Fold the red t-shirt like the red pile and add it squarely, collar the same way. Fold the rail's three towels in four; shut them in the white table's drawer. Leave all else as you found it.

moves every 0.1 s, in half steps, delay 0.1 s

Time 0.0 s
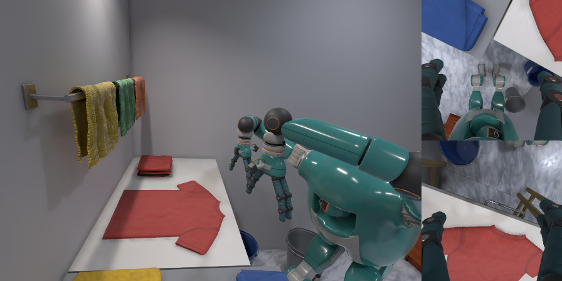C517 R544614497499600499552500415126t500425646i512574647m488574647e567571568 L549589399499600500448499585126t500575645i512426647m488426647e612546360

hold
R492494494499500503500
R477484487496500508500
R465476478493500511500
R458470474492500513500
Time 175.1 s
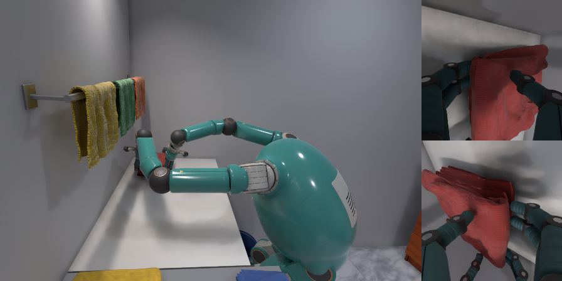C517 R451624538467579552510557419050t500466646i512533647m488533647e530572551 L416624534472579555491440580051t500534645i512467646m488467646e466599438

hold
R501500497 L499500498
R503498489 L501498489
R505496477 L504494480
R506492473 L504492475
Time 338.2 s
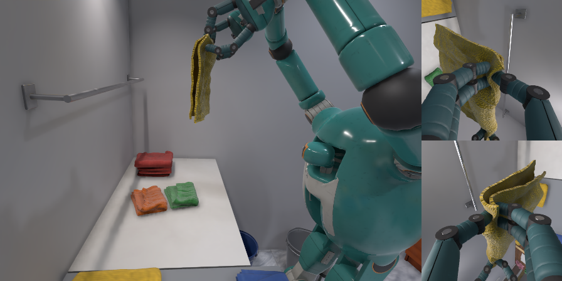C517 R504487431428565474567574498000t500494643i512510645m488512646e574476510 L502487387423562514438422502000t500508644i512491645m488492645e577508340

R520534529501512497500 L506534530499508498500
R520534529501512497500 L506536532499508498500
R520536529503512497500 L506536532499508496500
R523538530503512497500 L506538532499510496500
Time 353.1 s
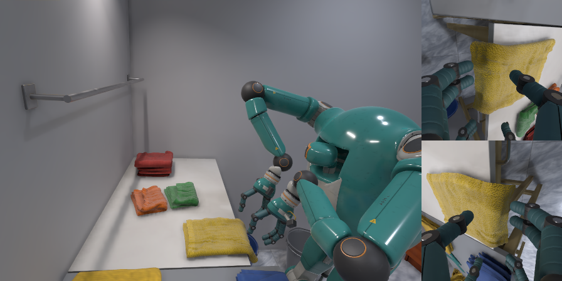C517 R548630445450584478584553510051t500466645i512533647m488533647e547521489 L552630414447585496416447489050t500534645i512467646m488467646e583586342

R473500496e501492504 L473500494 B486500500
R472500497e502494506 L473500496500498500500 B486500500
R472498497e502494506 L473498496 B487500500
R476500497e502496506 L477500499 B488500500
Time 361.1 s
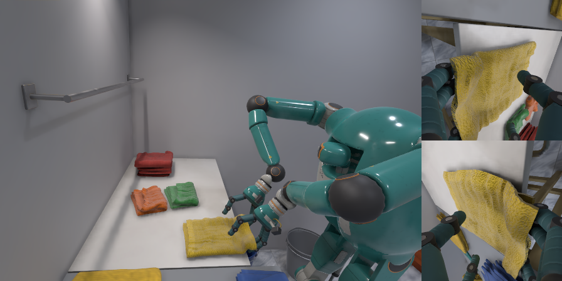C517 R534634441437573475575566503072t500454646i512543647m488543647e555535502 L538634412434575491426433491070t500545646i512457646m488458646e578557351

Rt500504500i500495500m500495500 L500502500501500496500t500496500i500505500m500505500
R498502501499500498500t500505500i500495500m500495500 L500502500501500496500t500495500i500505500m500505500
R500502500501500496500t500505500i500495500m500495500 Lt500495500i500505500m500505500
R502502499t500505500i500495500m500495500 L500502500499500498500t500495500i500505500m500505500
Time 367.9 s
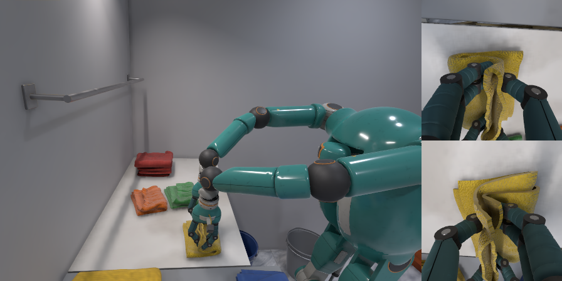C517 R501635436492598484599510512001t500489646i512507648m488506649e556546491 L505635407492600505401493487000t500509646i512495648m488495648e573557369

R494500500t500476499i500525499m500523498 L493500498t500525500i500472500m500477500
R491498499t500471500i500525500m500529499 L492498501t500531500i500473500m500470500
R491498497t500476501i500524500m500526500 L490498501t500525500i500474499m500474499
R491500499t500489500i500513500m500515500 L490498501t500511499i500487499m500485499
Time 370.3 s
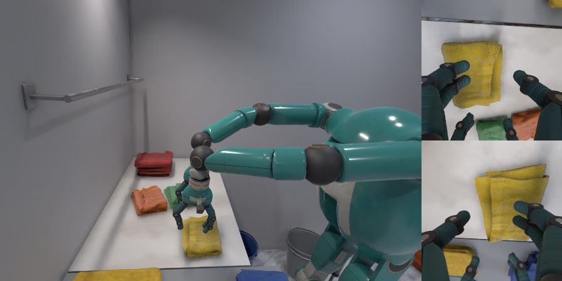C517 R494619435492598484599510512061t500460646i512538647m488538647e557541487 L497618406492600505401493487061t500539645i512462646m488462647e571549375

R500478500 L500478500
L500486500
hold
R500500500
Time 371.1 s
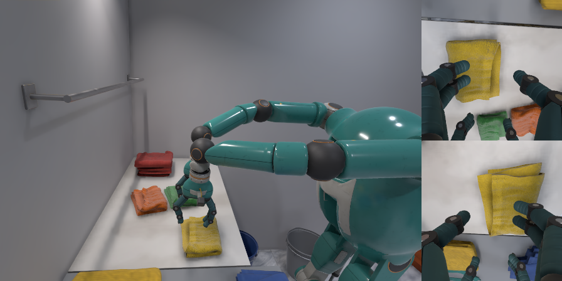C517 R494614435491598485599511512059t500461646i512538647m488537647e556538488 L497614406492600505401493487061t500539645i512462646m488462647e571546375

R544500530497502511500t500508499i500493499m500493499e503440566
R548504530497500511500t500504500i500496500e507446559
R550500530497500511500t500508498i500494499m500494499e512444549
R552504531498500513500t500517495i500487497m500486497
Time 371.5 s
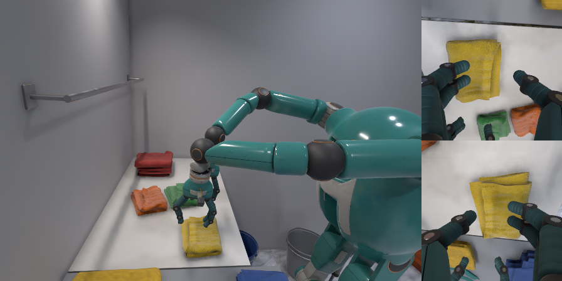C517 R502614441483597483597519511041t500471645i512529646m488529646e557525501 L497614406492600505401493487061t500539645i512462646m488462647e571546375

R556504534497500516500t500503500i500497500m500498500
R561502537497502516500t500496502i500502501m500502501e520446534
R566504539497502516500e518462541
R569508543497500516500e513490559
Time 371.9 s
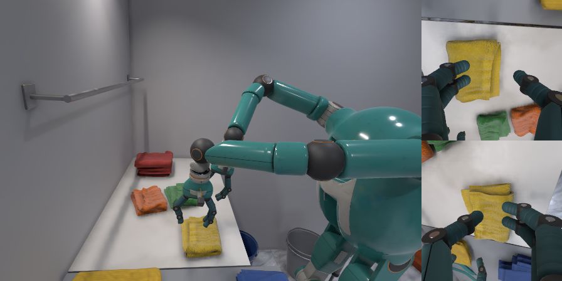C517 R514614448471594481594531510029t500478644i512523646m488523646e561513510 L497614406492600505401493487061t500539645i512462646m488462647e571546375

R569508544497500518500t500498500i500501500e512518580
R570512546497500522500e509538585
R572522552496500527500e510552581
R576536557499498528500e510568575
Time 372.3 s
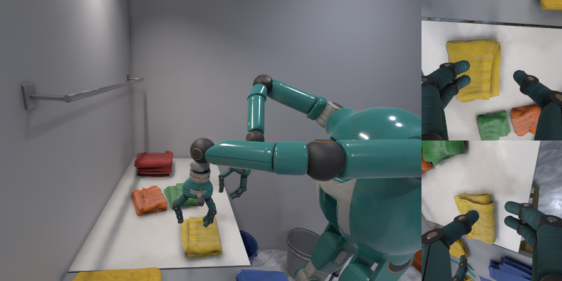C517 R529616459458588479589545508036t500473645i512526647m488526647e564515526 L497614406492600505401493487061t500539645i512462646m488462647e571546374

R573542560497496530500e512580568
R571554561497496528500
R560562554497498528500
R544558542497498530500
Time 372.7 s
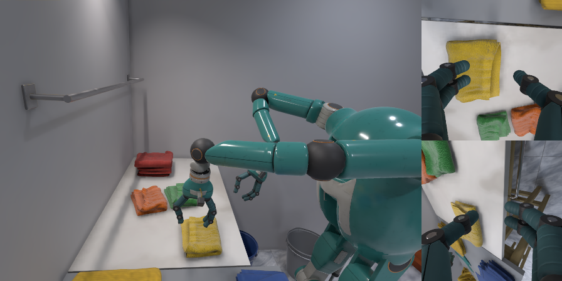C517 R545626472441577477578562509036t500473645i512526647m488526647e566533541 L498614406492600505401493487061t500539645i512462646m488462647e571547375

R531560530497498530500
R522560522497498530500
R516560516497498528500e525604511
R511562513496500527500e532600508
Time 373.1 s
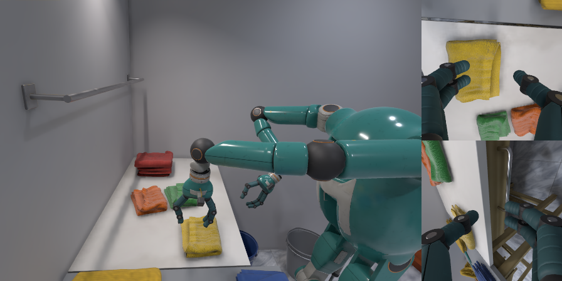C517 R552639480425561475561579508036t500473645i512526647m488526647e569556545 L497614406492600505401493487061t500539645i512462646m488462647e571546374

R508560510496500527500
R504552507496498525500
R502548506497500522500
R495542504499500522500
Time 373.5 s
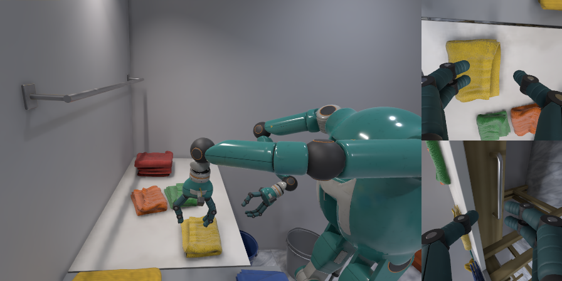C517 R553651483415545473545589505036t500473645i512526647m488526647e575575545 L497614406492600505401493487061t500539645i512462646m488462647e571546375

R491536499498500520500e522550489
R486534496497500518500e527548493
R484532495499500515500e522542491
R484526495499500515500
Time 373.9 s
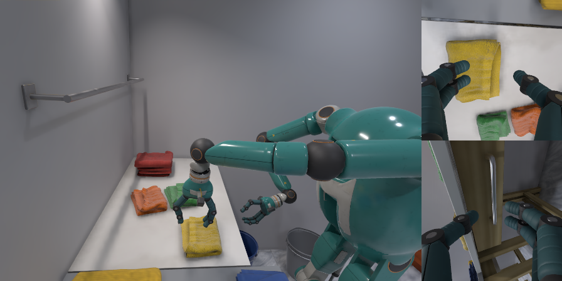C517 R551660483409530473531595504036t500473645i512526647m488526647e580587543 L497614406492600505401493487061t500539645i512462646m488462647e571546375

R490516495
R495504497
hold
hold
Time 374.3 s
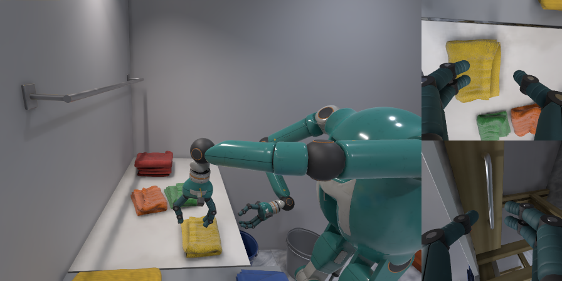C517 R549663482407524472524597503036t500473645i512526647m488526647e582592540 L497614406492600505401493487061t500539645i512462646m488462647e571546374

R491504499501500502500
R484506495499500504500
R479508492500502506500
R476510491500502506500
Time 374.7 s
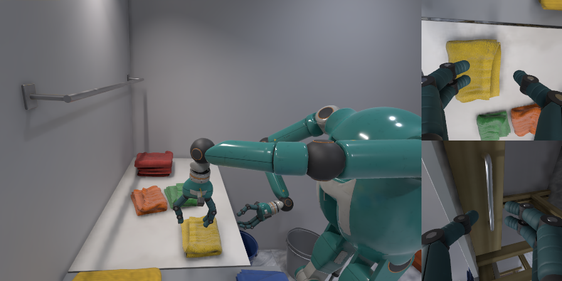C517 R547664481406522473522597503036t500473645i512526647m488526647e582592540 L497614406492600505401493487061t500539645i512462646m488462647e571546374

R472510490498502507500
R469508489499502509500
R467506490500500506500
R467506490501500504500
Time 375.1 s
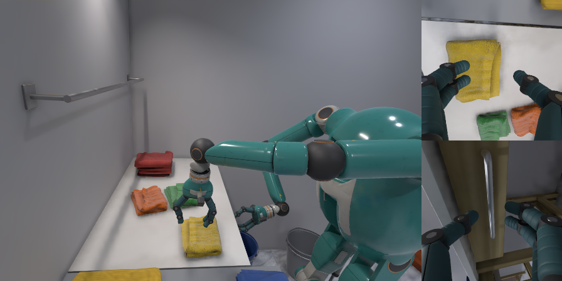C517 R541665479405516474517599502036t500473645i512526647m488526647e582595536 L497614406492600505401493487061t500539645i512462646m488462647e571546374

R469502489
R472502492498500501500e491498484
R475502496
R482502496501500502500
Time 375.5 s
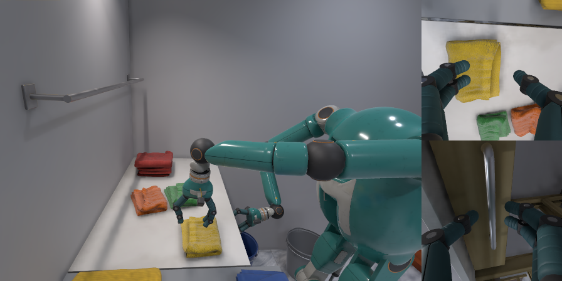C517 R534666477405514474514599502036t500473645i512526647m488526647e581596533 L497614406492600505401493487061t500539645i512462646m488462647e571546375

R489500497
hold
hold
hold
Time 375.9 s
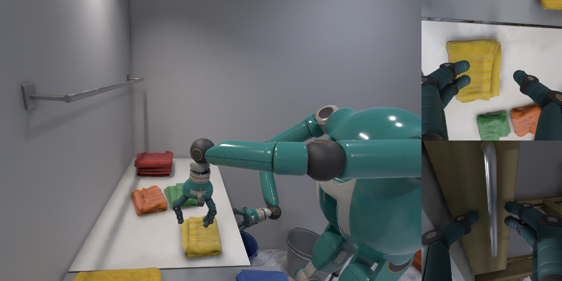C517 R531666477404514474514599502036t500473645i512526647m488526647e580596531 L497614406492600505401493487061t500539645i512462646m488462647e571547375

Rt500504500i500496500m500496500
Rt500505500i500495500m500495500
Rm500495500
Rt500505500i500495500m500495500
Rt500505500i500495500m500495500
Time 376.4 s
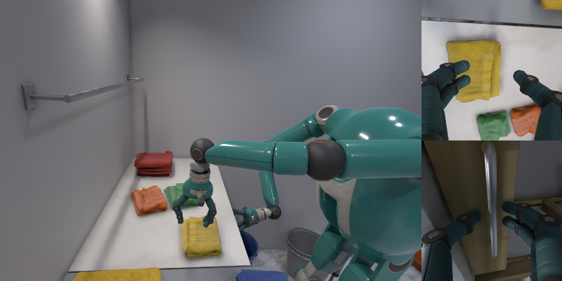C517 R531666477404514474514599502028t500477645i512522646m488522647e580596531 L497614406492600505401493487061t500539645i512462646m488462647e571546375

Rt500505500i500495500m500495500
Rt500505500i500495500m500495500
Rt500505500i500495500m500495500
Rt500505500i500495500m500495500
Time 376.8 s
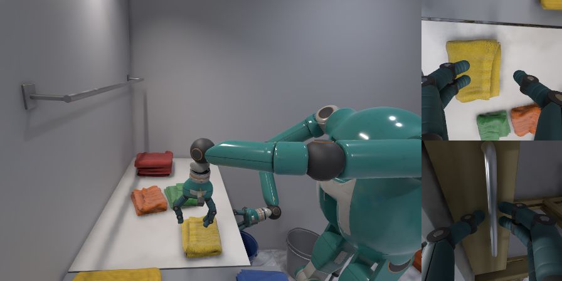C517 R531666477404514474514599502017t500483645i512516647m488516647e580596531 L497614406492600505401493487061t500539645i512462646m488462647e571546375

Rt500505500i500495500m500495500
Rt500505500i500495500m500495500
Rt500505500i500495500m500495500
Rt500505500i500495500m500495500
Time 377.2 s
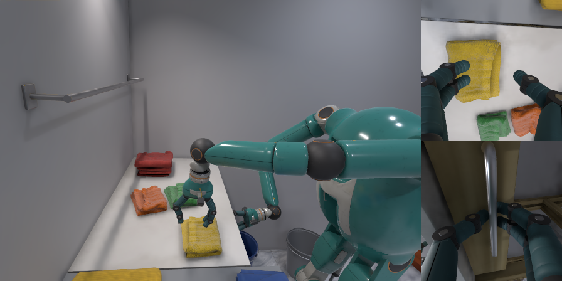C517 R531666477404514474514599502005t500489645i512511647m488511647e580596531 L497614406492600505401493487061t500539645i512462646m488462647e571546375

Rt500505500i500495500m500495500
Rt500506497i500495498m500495498
Rt500515492i500488494m500488494
Rt500523486i500481490m500481490
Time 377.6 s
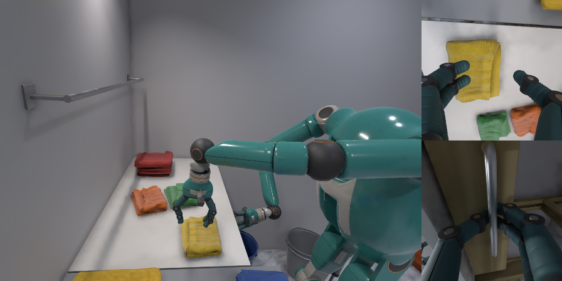C517 R531666477404514474514599502000t500494645i512505647m488505647e580596531 L497614406492600505401493487061t500539645i512462646m488462647e571546375

Rt500524484i500480489m500480489
Rt500523485i500482490
hold
R511502501
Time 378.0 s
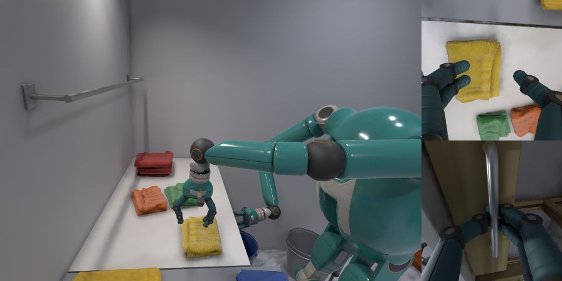C517 R531666477404513474513599502000t500498643i512501644m488502645e580595531 L497614406492600505401493487061t500539645i512462646m488462647e571546375

R517502501
R526502502
R532502502
R537502505
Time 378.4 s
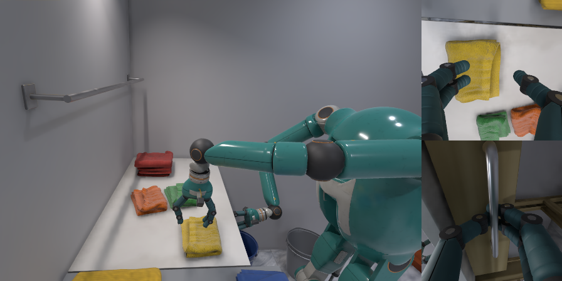C517 R533666477404513474513599502000t500498643i512501644m488502645e580596532 L497614406492600505401493487061t500539645i512462646m488462647e571547375

R542502505
R546502506501498496500
R552502506501498491500
R557502506501498489500e505498515
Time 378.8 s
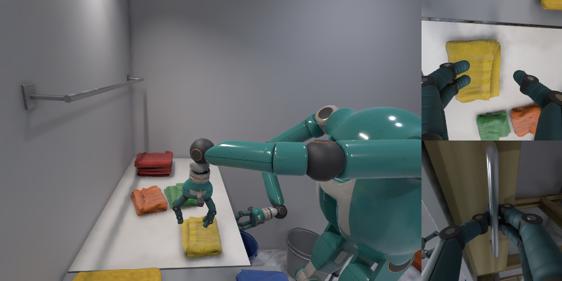C517 R540666478405515474515599502000t500498643i512501644m488502645e582597534 L497614406492600505401493487061t500539645i512462646m488462647e571547375

R561502507500498487500e505498515
R564502508500498487500e509498516
R566502508500498487500e512500517
R568502509502498487500
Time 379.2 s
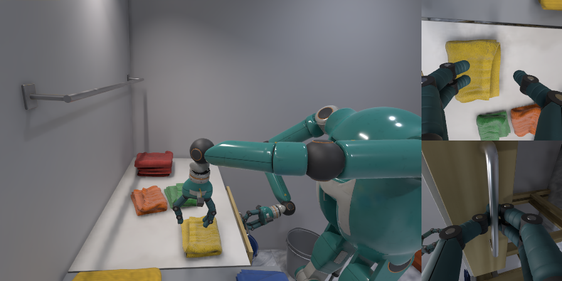C517 R551666479407523473523597503000t500498643i512501644m488503645e583596537 L497614406492600505401493487061t500539645i512462646m488462647e571547375

R570502508502498487500
R566502510500498487500
R564502508500496487500e523504524
R559502508500496487500e529506530
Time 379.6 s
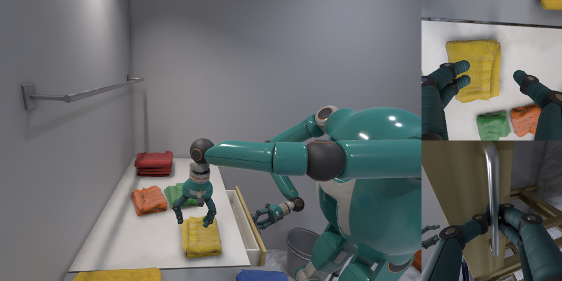C517 R563667480409531472532595504000t500498643i512501644m488502645e586596540 L497614406492600505401493487061t500539645i512462646m488462647e571547375

R555500507501498489500
R549500507501498491500
R542500507499498492500
R538500506499498492500
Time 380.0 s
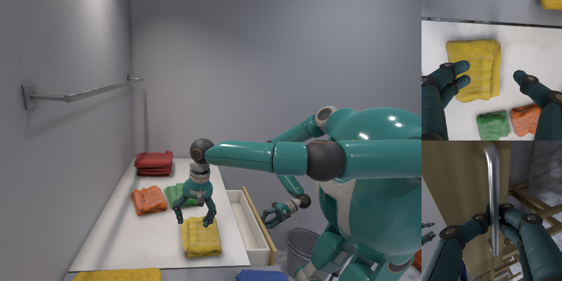C517 R572667481412538471538592505000t500498643i512501644m488502645e590597545 L497614406492600505401493487061t500539645i512462646m488462647e571547374

R535500505
R531500504501500496500
R527500504501500496500
R520500504
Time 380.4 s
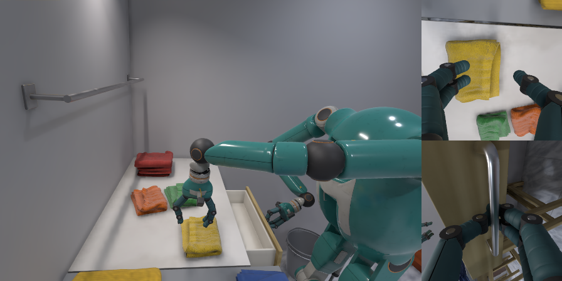C517 R576667482413541471541591505000t500499643i512501644m488503645e592598546 L497614406492600505401493487061t500539645i512462646m488462647e571546374

hold
R511500503499498498500
hold
hold
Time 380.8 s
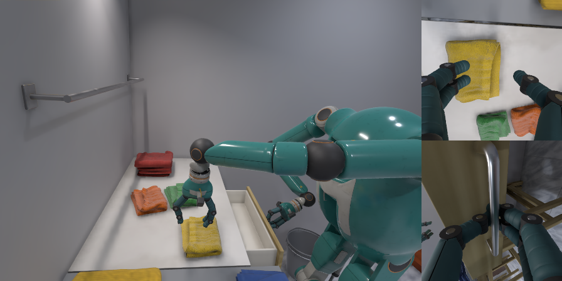C517 R577667482414541471542591505000t500499643i512501644m488503645e592598546 L497614406492600505401493487061t500539645i512462646m488462647e571546374

R520500504501500496500
R529500505500500494500e517502513
R535500505500498494500e525504519
R534500506500498494500e523504518
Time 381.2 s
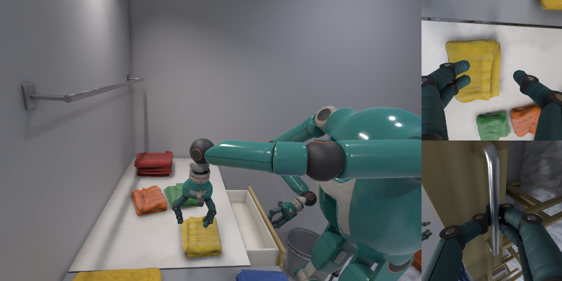C517 R580667482415543471544590506000t500499643i512501644m488503645e593598547 L497614406492600505401493487061t500539645i512462646m488462647e571546375

R525500504e515502512
hold
hold
Rt500521486
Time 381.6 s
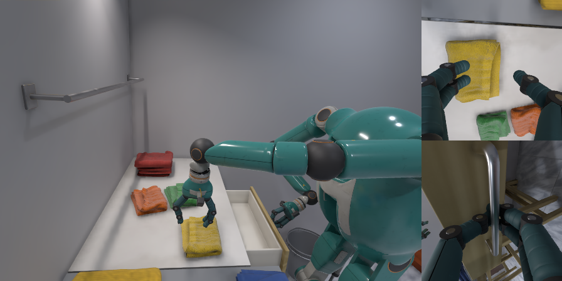C517 R582667483416545471545589506000t500499643i512501644m488502645e596598549 L497614406492600505401493487061t500539645i512462646m488462647e571546375

R511500503
R520500504499500496500
R529500505500498494500
R535500505500498494500
R534500506500498494500
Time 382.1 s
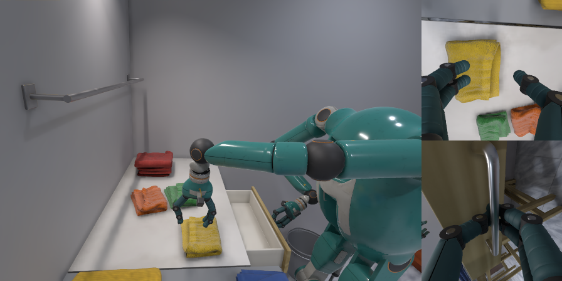C517 R585667483417547470547588506000t500499643i512501644m488502645e597598550 L497614406492600505401493487061t500539645i512462646m488462647e571546375

R525500504
hold
hold
R520500504501500496500
R529500505
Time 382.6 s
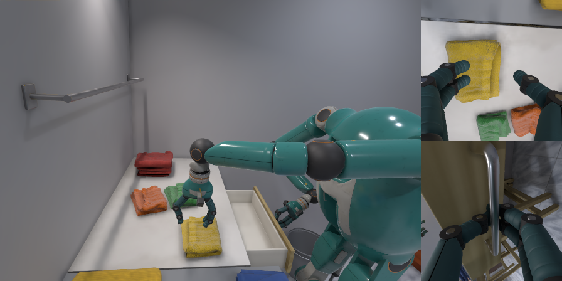C517 R587667483418548470549587506000t500499643i512501644m488502645e598599551 L497614406492600505401493487061t500539645i512462646m488462647e571546375

R534498506500498494500
R534498506500498494500
R525500504
hold
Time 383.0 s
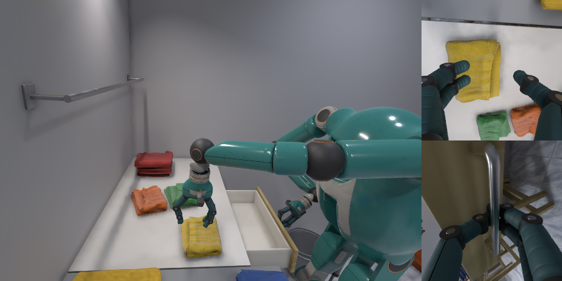C517 R592667484419551470551586507000t500499643i512501644m488503645e599599551 L497614406492600505401493487061t500539645i512462646m488462647e571547375

hold
hold
R520498504501500496500
R531498504500500494500
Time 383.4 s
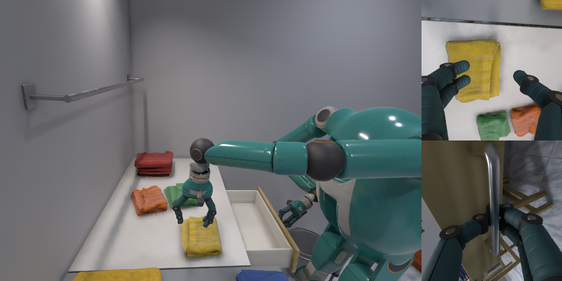C517 R592667484419551470552585507000t500499643i512501644m488502645e600599551 L497614406492600505401493487061t500539645i512462646m488462647e571546375

R535500505500498494500
R534498506500498494500
R525498504
hold
